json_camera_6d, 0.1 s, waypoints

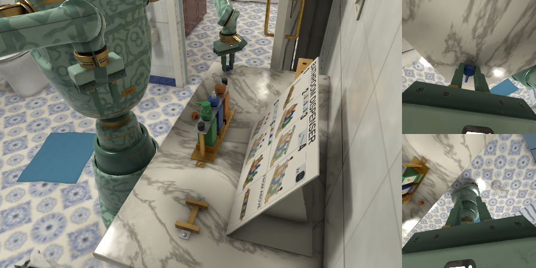R -227 -67 720, 4 75 66, -78 44 -45, 33. L 113 -282 1241, 5 75 66, -91 31 -28, 23. Base. Camera 638, -4 -75 -66
{"right": {"position": [-0.227, -0.067, 0.720], "rotation": [0.627, 0.496, -0.601, -0.778, 0.441, -0.448], "gripper": 0.033}, "left": {"position": [0.113, -0.282, 1.241], "rotation": [0.416, 0.590, -0.692, -0.908, 0.310, -0.281], "gripper": 0.023}, "base": [0.000, 0.000, 0.000]}

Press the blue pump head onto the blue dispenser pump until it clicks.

{"right": {"position": [-0.227, -0.067, 0.719], "rotation": [0.627, 0.495, -0.601, -0.778, 0.441, -0.448], "gripper": 0.033}, "left": {"position": [0.103, -0.325, 1.154], "rotation": [0.531, 0.540, -0.653, -0.846, 0.385, -0.369], "gripper": 0.013}, "base": [-0.001, 0.000, 0.000]}
